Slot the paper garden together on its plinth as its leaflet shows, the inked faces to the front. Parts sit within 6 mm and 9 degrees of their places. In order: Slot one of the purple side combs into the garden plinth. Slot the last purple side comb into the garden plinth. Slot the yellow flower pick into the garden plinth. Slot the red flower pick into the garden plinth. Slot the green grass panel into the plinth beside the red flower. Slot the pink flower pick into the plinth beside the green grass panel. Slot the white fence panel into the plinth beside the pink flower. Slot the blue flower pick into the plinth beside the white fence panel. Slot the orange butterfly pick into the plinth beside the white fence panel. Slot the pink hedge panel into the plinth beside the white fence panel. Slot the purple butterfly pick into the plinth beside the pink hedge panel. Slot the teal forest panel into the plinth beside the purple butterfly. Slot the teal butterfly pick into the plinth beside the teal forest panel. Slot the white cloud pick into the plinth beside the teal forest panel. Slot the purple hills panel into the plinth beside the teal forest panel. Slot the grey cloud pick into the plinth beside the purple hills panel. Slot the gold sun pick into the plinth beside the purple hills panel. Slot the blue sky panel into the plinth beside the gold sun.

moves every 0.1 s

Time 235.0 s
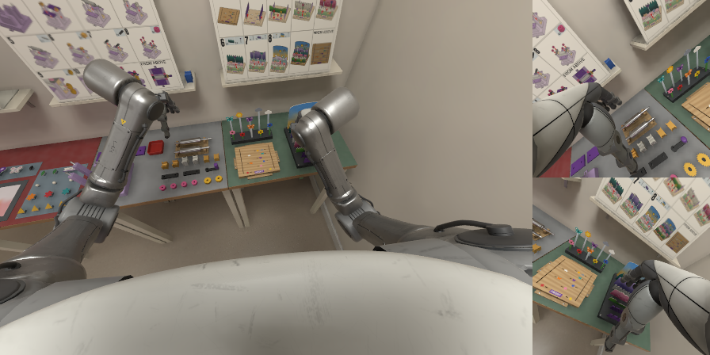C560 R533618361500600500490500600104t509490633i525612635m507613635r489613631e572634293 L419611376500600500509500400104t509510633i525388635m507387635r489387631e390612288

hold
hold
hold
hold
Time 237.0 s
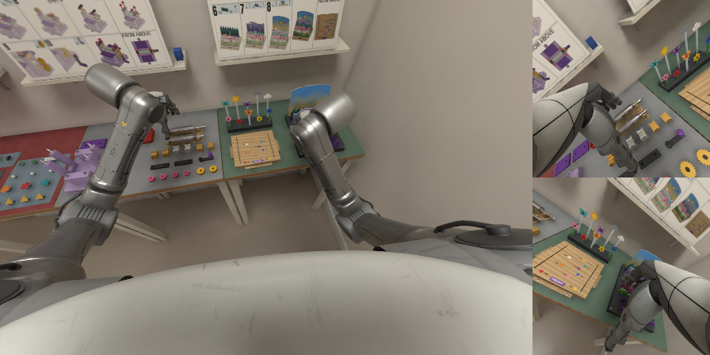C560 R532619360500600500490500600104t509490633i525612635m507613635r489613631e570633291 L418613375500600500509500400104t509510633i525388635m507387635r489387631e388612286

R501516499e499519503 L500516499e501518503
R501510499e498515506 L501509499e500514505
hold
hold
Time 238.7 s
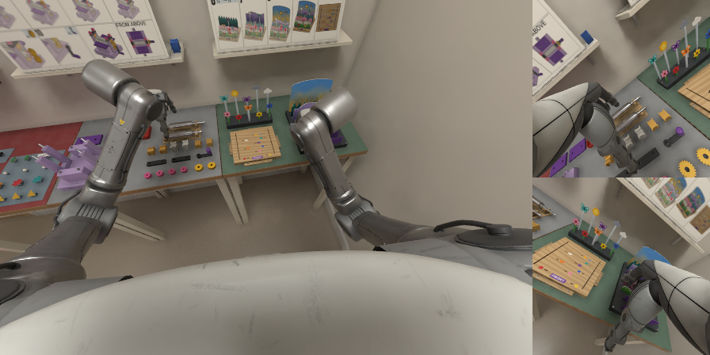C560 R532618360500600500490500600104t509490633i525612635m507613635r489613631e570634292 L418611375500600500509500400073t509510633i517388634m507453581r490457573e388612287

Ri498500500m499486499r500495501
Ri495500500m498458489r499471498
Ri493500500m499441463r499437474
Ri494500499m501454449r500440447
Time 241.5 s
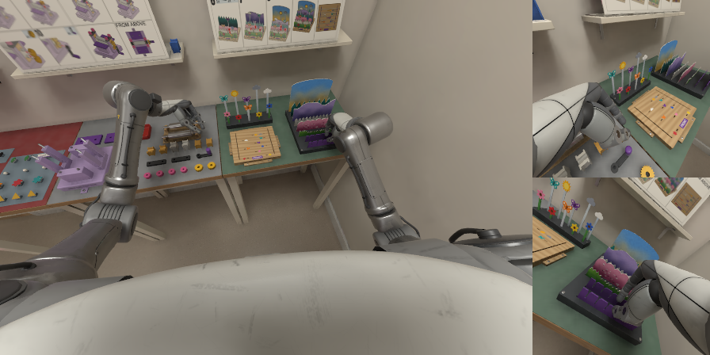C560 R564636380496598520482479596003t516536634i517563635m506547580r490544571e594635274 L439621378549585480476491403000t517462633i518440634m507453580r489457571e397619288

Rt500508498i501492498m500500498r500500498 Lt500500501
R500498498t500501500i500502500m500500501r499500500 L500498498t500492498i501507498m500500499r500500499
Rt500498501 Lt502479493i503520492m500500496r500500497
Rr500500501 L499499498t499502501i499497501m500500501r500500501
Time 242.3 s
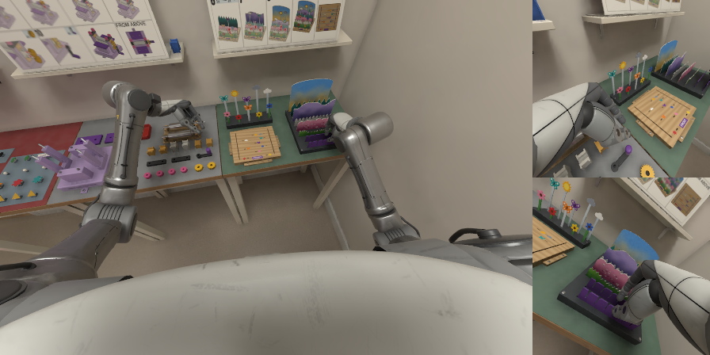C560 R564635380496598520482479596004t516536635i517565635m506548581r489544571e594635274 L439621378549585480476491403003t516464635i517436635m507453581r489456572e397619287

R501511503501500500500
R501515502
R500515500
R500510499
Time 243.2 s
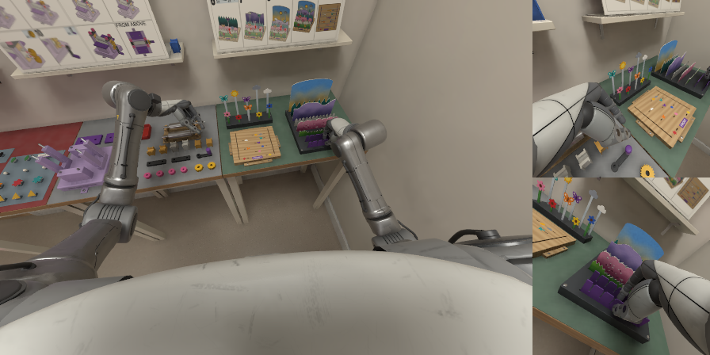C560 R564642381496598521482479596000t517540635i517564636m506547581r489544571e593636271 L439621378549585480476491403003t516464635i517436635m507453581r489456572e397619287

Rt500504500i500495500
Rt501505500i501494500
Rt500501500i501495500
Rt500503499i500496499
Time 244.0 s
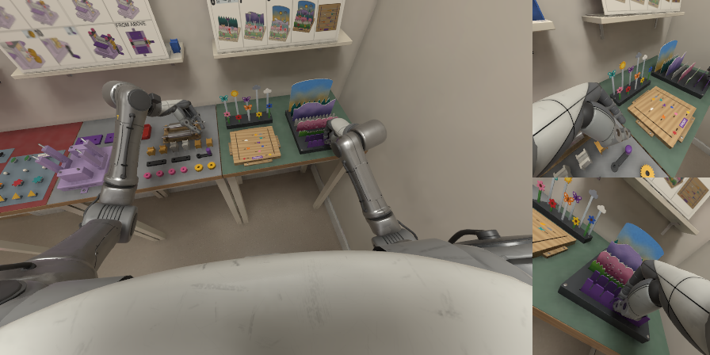C560 R564642381496598521482479596000t518545634i518556635m506548577r489544568e593636271 L439621378549585480476491403003t516464635i517436635m507453581r489456572e397619287

R500496499t506541475m500500497r500500497
R500492499t506540476m500500497r500500497
R500487500t505540476i509461473m500500497r500501497
R500483500t505540476m501500497r500501497
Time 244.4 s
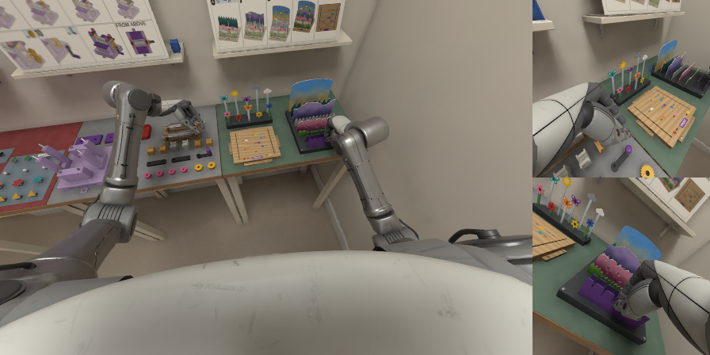C560 R564639381496598521482479596000t518546633i518557635m506548573r489544564e594635272 L439621378549585480476491403003t516464635i517436635m507453581r489456572e397619287

R499475499t505540476m501500497r500501497
R497467499500499499500t505540476m500500497r500501497
R488467499500494499500t505540476m500500497
R476472499500488500500t505540476m500501497r500501498
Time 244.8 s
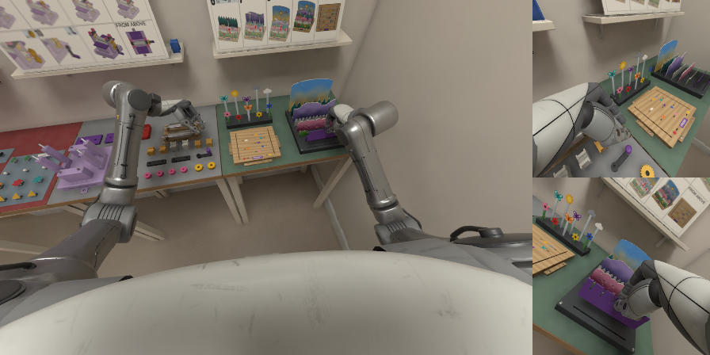C560 R561626381495598521476479595000t518546633i518557635m507548569r489546561e595632279 L439621378549585480476491403003t516464635i517436635m507453581r489456572e397619287

R468480499500484500500t505540476
R464485499500482499500t505540476
R463490499500482499500t505540476
R462493499500481500500t505539476
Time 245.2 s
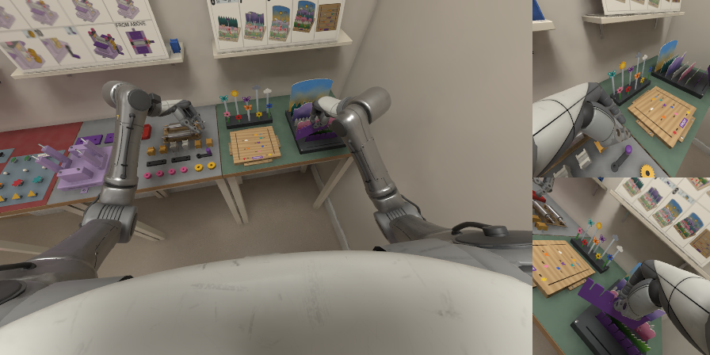C560 R545620381492598519452479585000t518546633i518557635m507549568r489546560e596628288 L439621378549585480476491403003t516464635i517436635m507453581r489456572e397619287

R462496499501481501500t505539476i509460473
R461498499501481500500t505539476
R461502499500482500500t505539477
R461505500500482500500t505539477e487495517
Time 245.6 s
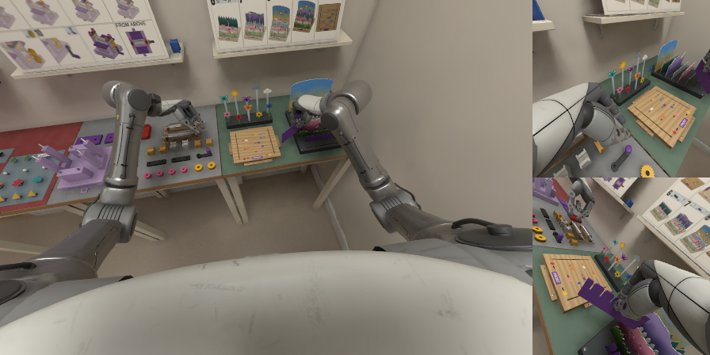C560 R528621381488598517430479569000t518546633i518557635m507549568r489546560e594625296 L439621378549585480476491403003t516464635i517436635m507453581r489456572e397619287

R461507500501481500500t505539477e486495517
R461507499501481500500t505539477e486494518
R461506499501481500500t505539477
R461506500500482500500t505539477
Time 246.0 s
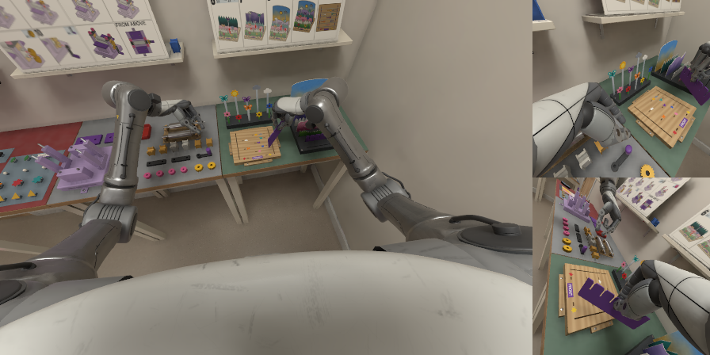C560 R511624381485598514414480546000t518546633i518557635m507549568r489546560e588622303 L439621378549585480476491403003t516464635i517436635m507453581r489456572e397619287

R461507500500482501500t505539477
R460507499501481501500t505539477
R461507499501481500500t505539477
R461506499501482500500t505539477
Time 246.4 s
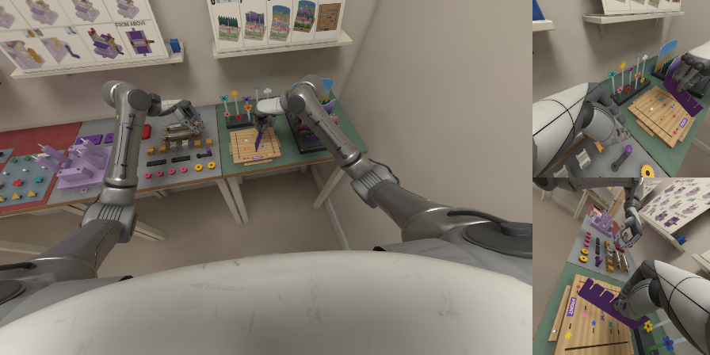C560 R494627382482598510404480521000t518546633i518557635m507549568r489546560e581617312 L439621378549585480476491403003t516464635i517436635m507453581r489456572e397619287

R461506499501482500500t505539477e471488520
R461507500500482500500t504539477
R462506500500482500500t504539477
R465506499501483500500t504539477 L501499499
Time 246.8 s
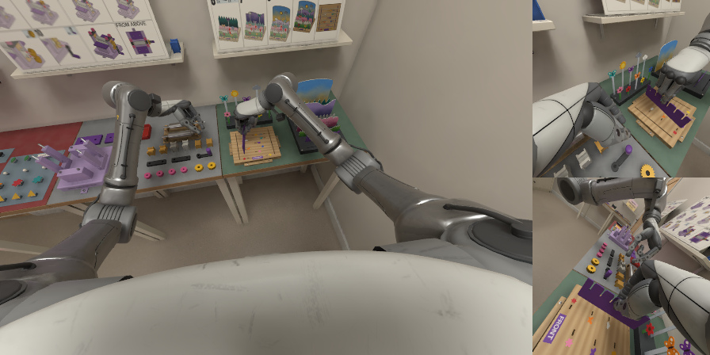C560 R477630382481598505402481494000t518546633i518557635m507549568r489546560e569612321 L439621378549585480476491403003t516464635i517436635m507453581r489456572e398619287

R473504499501487500500t504539477
R481502499501492500500t504539477
R491500499500496500500t504539477
Rt504539477
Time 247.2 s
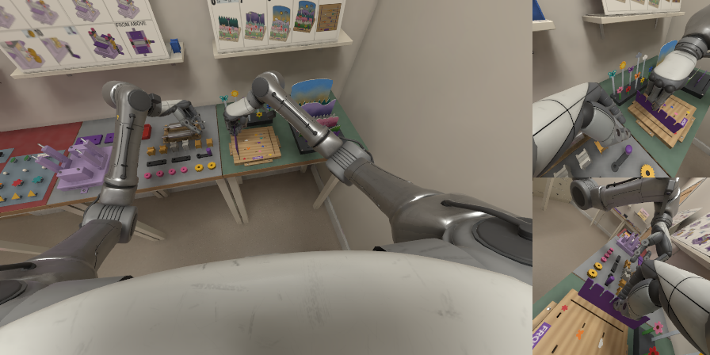C560 R470632382481598503403482483000t518546633i518557635m507549568r489546560e561607325 L439621378549585480476491403003t516464635i517436635m507453581r489456572e398619287

Rt504539477
Rt504539477
Rt504539477
Rt504539477i509460472
Rt504539477
Rt504539477
Rt504539477
R502499499t504539477
Rt504539477
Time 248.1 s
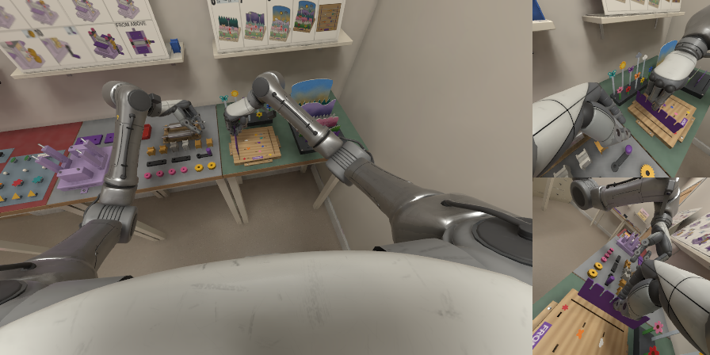C560 R470632382481598503403481483000t518546633i518557635m507549568r489546560e561607325 L439621378549585480476491403003t516464635i517436635m507453581r489456572e398619287

Rt504539477
Rt504539477
Rt504539477
R501501498500499501500t504539477
R502506498500498502500t504539477
R502510499500498503500t504539477
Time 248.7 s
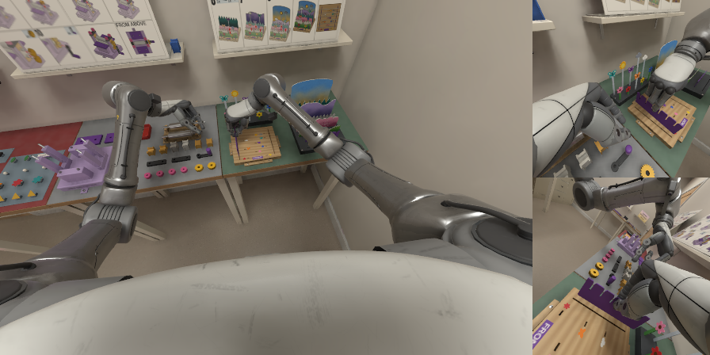C560 R471634382479598503404480481000t518546633i518557635m507549568r489546560e561608325 L439621378549585480476491403003t516464635i517436635m507453581r489456572e398619287

R502512499499498503500t504539477
R502509499499499503500t504539477
R501504499t504539477i509459472
Rt504539477
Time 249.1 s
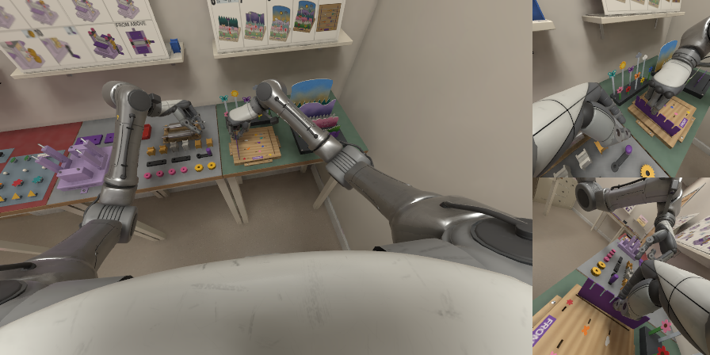C560 R471637382476597501405476480000t518546633i518557635m507549568r489546560e562609323 L439621378549585480476491403003t516464635i517436635m507453581r489456572e398619287

Rt504538477
Rt504538477
Rt504538477
Rt504538477
Rt504538478
Rt504538478
Rt504538478
Rt503538478
R501502499t503538478
R501504499500499500500t503538478
R501504499499499500500t503538478
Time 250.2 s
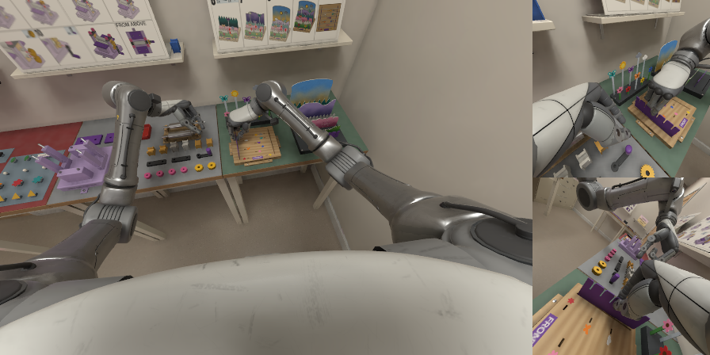C560 R471639382476597501405476480000t518546633i518557635m507549568r489546560e561610323 L439621378549585480476491403003t516464635i517436635m507453581r489456572e398619287

R501503500498500499500t503538478
R500502500497500499500t503538478
R500501500497500500500t503538478
R500501500498500500500t503538478
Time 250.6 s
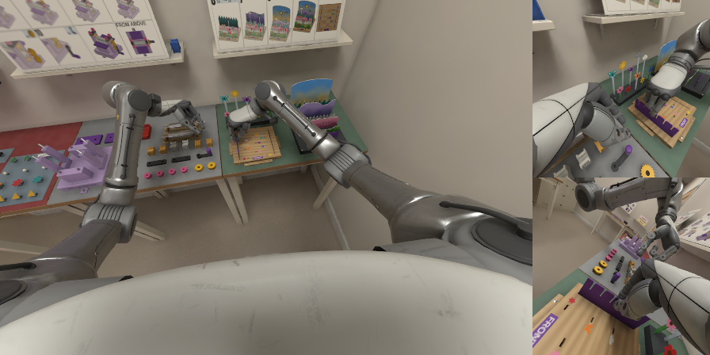C560 R471640382476597497405476481000t518546633i518557635m507549568r489546560e560609324 L439621378549585480476491403003t516464635i517436635m507453581r489456572e398619287

R501501500498500499500t503538478
Rt503538478
Rt503538478
Rt503538478
Rt503538478
Rt503538478
Rt503538478
R501500499t503538478
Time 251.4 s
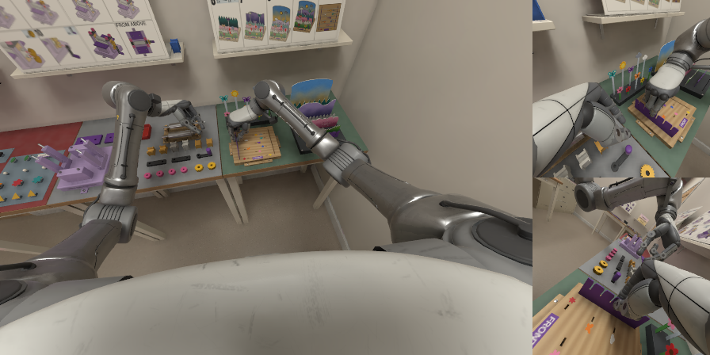C560 R471640382477597495405477481000t518546633i518557635m507549568r489546560e559608325 L439621378549585480476491403003t516464635i517436635m507453581r489456572e398619287

R501504500t503538478
R501506499t503538478
R501503499t503538478
R501500499t503538478
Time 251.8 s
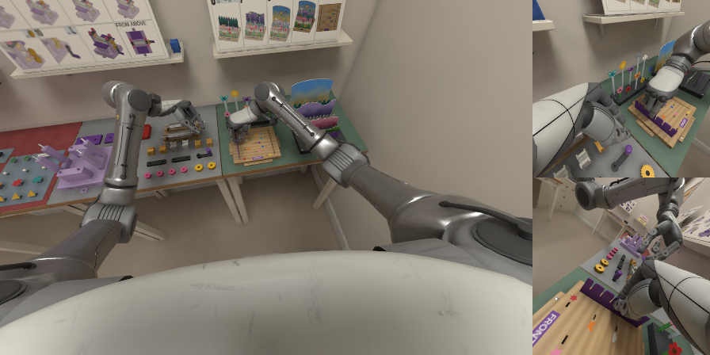C560 R471642382477597495405477481000t518546633i518557635m507549568r489546560e559608324 L439621378549585480476491403003t516464635i517436635m507453581r489456572e398619287

Rt503538478
Rt503538478i509459471
Rt501526488i505471484
Rt500506498i501493498
Rt500500499i500501500
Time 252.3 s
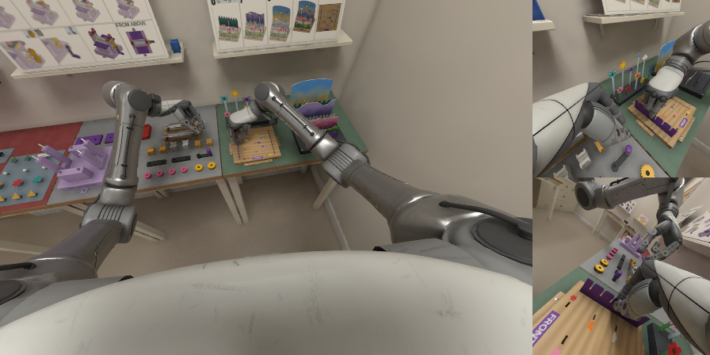C560 R471642382477597495405477481000t518545634i518558635m507549568r489546560e559608324 L439621378549585480476491403003t516464635i517436635m507453581r489456572e398619287

Rt500500499
Rt500500499i500500499
Ri500500499
Rt499497500i499503500
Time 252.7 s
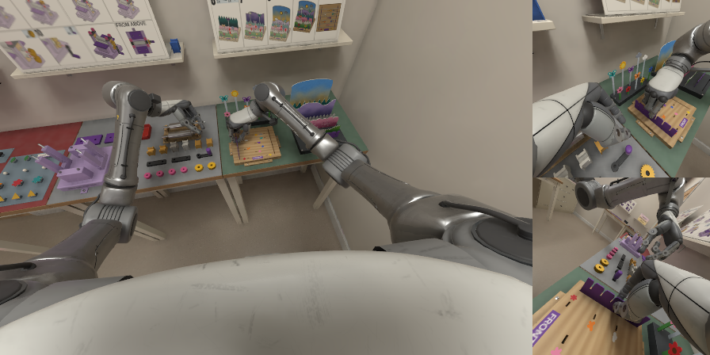C560 R471643382477597495405477481000t517543633i518560635m507549568r489546560e559608324 L439621378549585480476491403003t516464635i517436635m507453581r489456572e398619287

Rt499493501i499506500m500498503r500498504
Rt499493501i499506500m500499504r500497507
Rt499496501i499503501m500499508r500497507
R501496499m500501505r500499506
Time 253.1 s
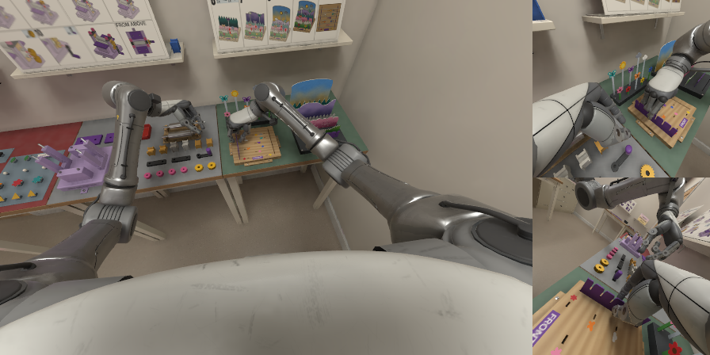C560 R471642382477597495405477481004t516536634i517566636m507547574r489543567e559608324 L439621378549585480476491403003t516464635i517436635m507453581r489456572e398619287

R501487499i500499500m500500503r500500504
R505479499500502500500m499500502r500501503
R515474500500507499500m499500502
R526473500499513499500m500500502r500500501
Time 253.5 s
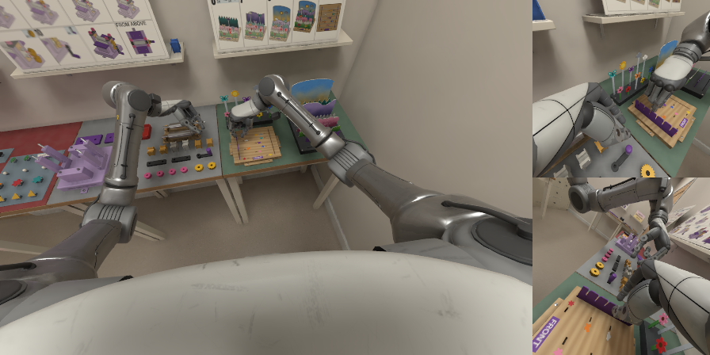C560 R475633382478598497403478488003t516536634i517565635m507547577r489544571e563608325 L439621378549585480476491403003t516464635i517436635m507453581r489456572e398619287

R533475501499517500500m500500502
R537478501499518500500m500500502
R538483501499519499500m500500502
R539487502499520499500
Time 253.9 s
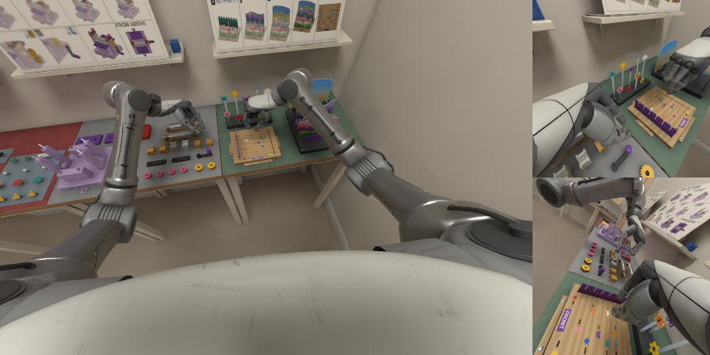C560 R490625383479598502404479516003t516536634i517565635m507547580r489543571e576612319 L439621378549585480476491403003t516464635i517436635m507453581r489456572e397619287

R540491502499519499500e523511483
R542494502499519499500
R543498502499519498500
R543500502499519498500
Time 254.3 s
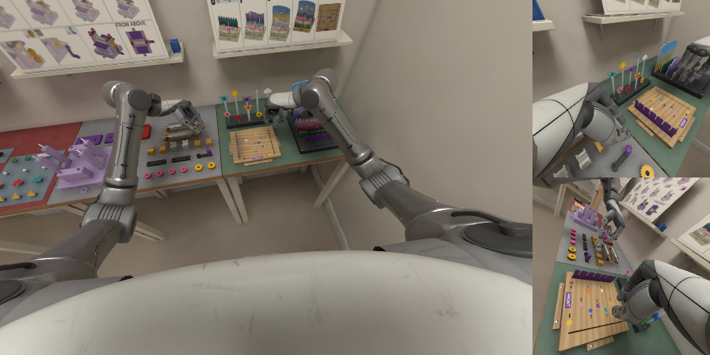C560 R509623385482598506412481544003t516536634i517565635m507547580r489543571e587616311 L439621378549585480476491403003t516464635i517436635m507453581r489456572e397619287

R543500502500519498500
R542500502500519498500
R543500502499520499500e513508482
R542500502499519499500e510508483
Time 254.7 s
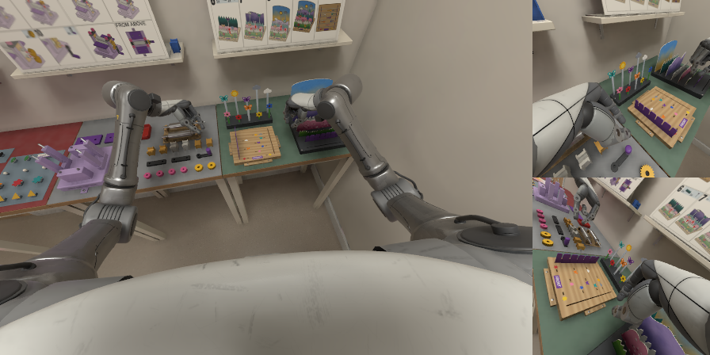C560 R527623386485598510428482567003t516536634i517565635m507547580r489543571e595620302 L439621378549585480476491403003t516464635i517436635m507453581r489456572e397619287

R541501502500519498500
R540503503500519498500
R538507502499518498500
R536511502499518498500
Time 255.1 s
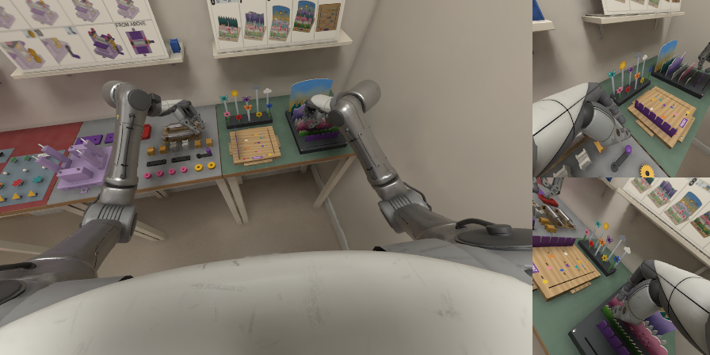C560 R545625387490599513449484585003t516536634i517565635m507547580r489543571e599623295 L439621378549585480476491403003t516464635i517436635m507453581r489456572e397619287

R533513502499517498500
R531516502499517498500
R529519502500516498500
R526518501500515499500
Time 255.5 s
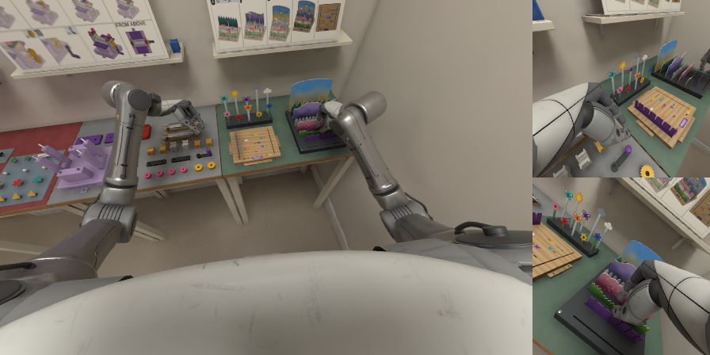C560 R558632388495599514471485595003t516536634i517565635m507547580r489543571e600626288 L439621378549585480476491403003t516464635i517436635m507453581r489456572e397619287

R521515501500512499500
R514510500500508499500
R506505500
R501501500500501499500
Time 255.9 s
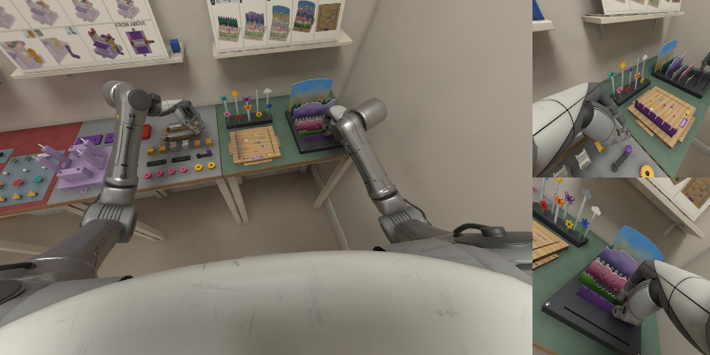C560 R564636389497599514481486597003t516536634i517565635m507547580r489543571e599628284 L439621378549585480476491403003t516464635i517436635m507453581r489456572e397619287

R499500499
hold
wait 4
R499499499
hold
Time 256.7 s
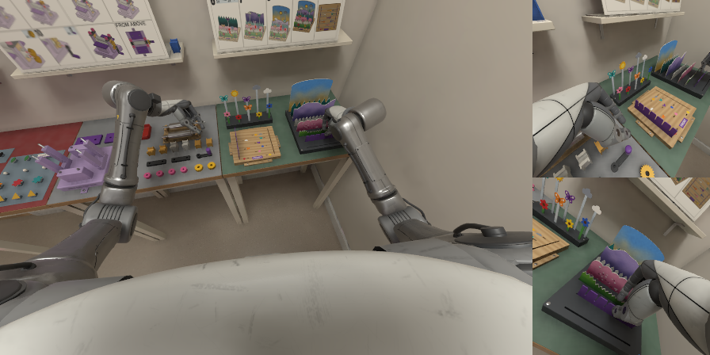C560 R563636389498599514481486597003t516536634i517565635m507547580r489543571e598629284 L439621378549585480476491403003t516464635i517436635m507453581r489456572e397619287

R499499499
hold
hold
R500504499
R500510499
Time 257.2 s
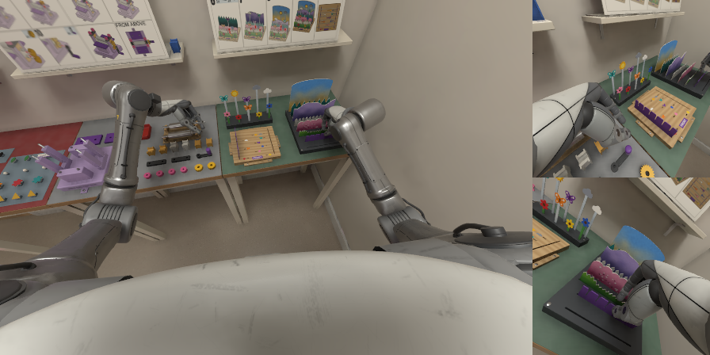C560 R563637389498599514481486597003t516536634i517565635m507547580r489543571e598629284 L439621378549585480476491403003t516464635i517436635m507453581r489456572e397619287

R500513499
R500511499
R500506499
hold
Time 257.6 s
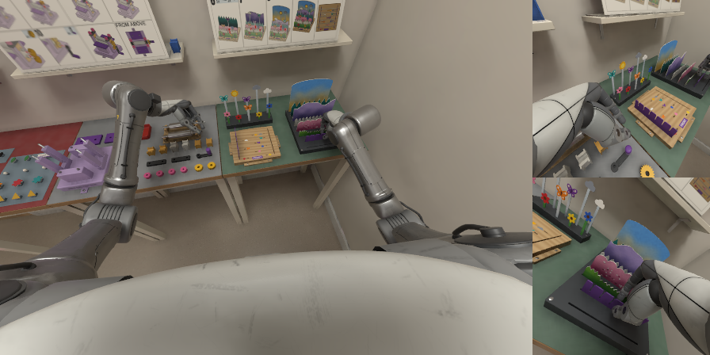C560 R563642389497599514481486597003t516536634i517565635m507547580r489543571e597630282 L439621378549585480476491403003t516464635i517436635m507453581r489456572e397619287

hold
hold
Rt500503500i500497500
Rt501505500i500496500
Ri501496500
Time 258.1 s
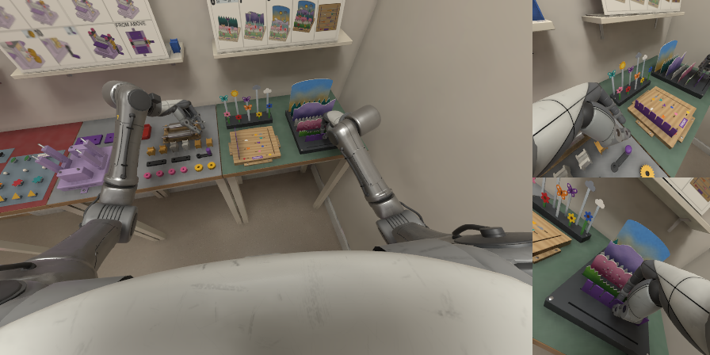C560 R563642389498599514481486597000t517540634i517562635m507547580r489543571e597630282 L439621378549585480476491403003t516464635i517436635m507453581r489456572e397619287

Rt501504500i501496500
Rt501504500i501496500
Rt501504500i500496500
Rt500501500
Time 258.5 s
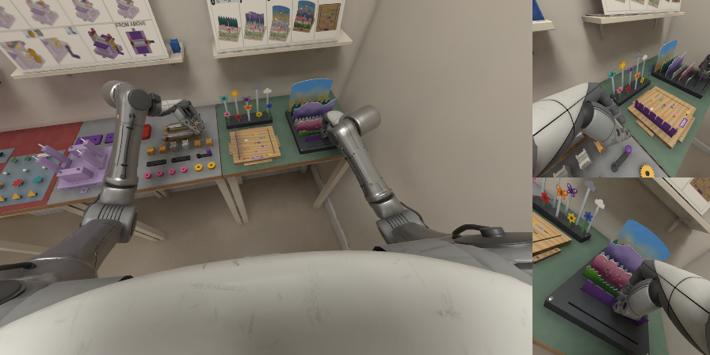C560 R563642389498599514481486597000t517543635i518559636m507547580r489543571e597630282 L439621378549585480476491403003t516464635i517436635m507453581r489456572e397619287

Rt502516494i503484493m500500499r500500499
Rt504531484i507469482m500500496r500500497
Rt506542474i509460472
R499497499t505540475i508461473m500500497r500500497
